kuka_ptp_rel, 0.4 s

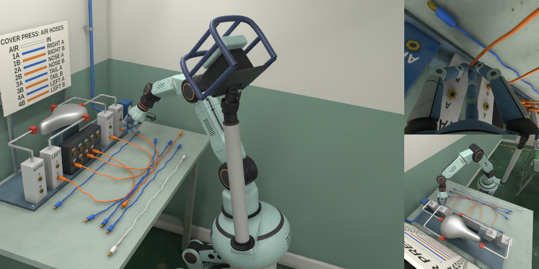R joints 31 24 83 38 44 -153, 596 -256 61, 49 8 -87, -17 98 0, 0, tips 0 -14 145, 8 -1 148, -1 2 146. Torso joints 84. Base. Camera -205 1296 919, 23 -87 -44, -95 -30 10

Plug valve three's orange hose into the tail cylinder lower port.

PTP_REL {A1 0.04, A2 0.02, A3 -0.01, A4 0.04, A5 0.03, A6 -0.05}
GRIP(18.8)
SET_thumb({thumb_x 0.0, thumb_y -41.7, thumb_z 6.0})
SET_index({index_x 31.0, index_y 17.8, index_z 23.0})
SET_middle({middle_x -30.0, middle_y 17.9, middle_z 22.0})
SET_base({forward -0.3, left 0.0, turn_left -0.03})
